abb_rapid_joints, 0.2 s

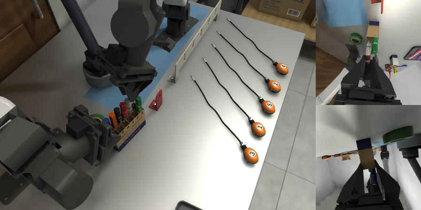R joints 3 -31 156 47 22 -80, 191 -153 63, 2 93 -38, -100 2 1, 34. L joints 66 9 95 48 71 -30, 189 -74 132, -12 -54 -84, 98 -19 -1, 23. Camera 451 -304 571, -36 45 -82, 80 60 -2
T_ROB_R: MoveAbsJ [2.6,-31.5,156.0,46.8,22.3,-79.8], vmax, fine, tool0;
T_ROB_R: g_MoveTo 33.9;
T_ROB_L: MoveAbsJ [65.9,9.1,95.0,47.9,70.9,-30.2], vmax, fine, tool0;
T_ROB_L: g_MoveTo 23.2;

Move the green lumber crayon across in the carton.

T_ROB_R: g_MoveTo 33.0;
T_ROB_L: MoveAbsJ [64.4,9.0,94.4,50.2,70.6,-32.0], vmax, fine, tool0;
T_ROB_L: g_MoveTo 23.1;
